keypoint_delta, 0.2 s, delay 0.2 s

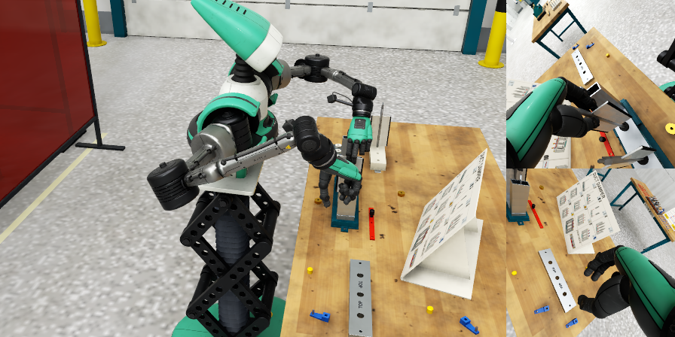R 195 659 1039, -2 100 0, 90 1 44, 32, tips 15 23 124, 24 71 125, 6 70 125, -10 40 66, -22 39 60. L 322 801 1511, -1 100 -2, 22 2 98, 2, tips 14 -40 125, 23 -58 125, 7 -57 125, -10 -43 57, -22 -42 52. Base. Camera 1012, 0 49 87, 100 0 0

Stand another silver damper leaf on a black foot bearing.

R500500500496500498504500502t500500500r500500500l500500500 L499508499499499494501500503t500492498i499505499m499503499r500501499l500500500 B500500500
